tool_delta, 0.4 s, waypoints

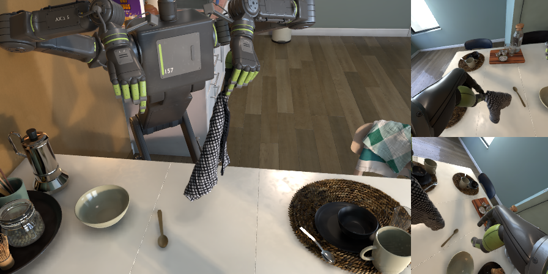R -180 408 729, 0 100 -1, 44 -1 -90, 17, tips 15 24 124, 15 70 125, 6 43 74, -10 40 66, -22 39 59. L 41 415 799, -36 93 -12, -31 0 95, 0, tips 14 -41 125, 16 -55 127, 6 -45 63, -10 -43 56, -22 -41 51. Camera 814, -2 58 82, 100 4 0

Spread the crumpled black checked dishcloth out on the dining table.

R495499501500499498501t500500500i499500500m500500500r500500500l500500500 L495499497500496500500t506461478i509541475m500500500r500500500l501500501
